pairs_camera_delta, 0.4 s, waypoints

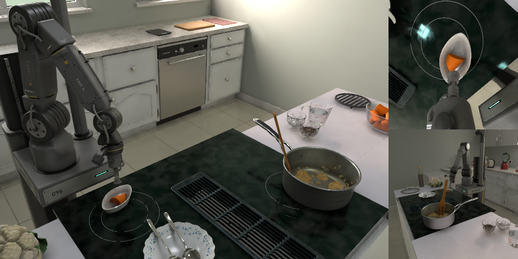R -239 165 1003, 9 97 22, -100 9 0, 40. Base. Camera 713, 2 -87 -49

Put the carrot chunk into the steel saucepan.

position x=+3 y=+44 z=+10 rotation rx=+0.0 ry=+0.2 rz=+0.7 grip=-40
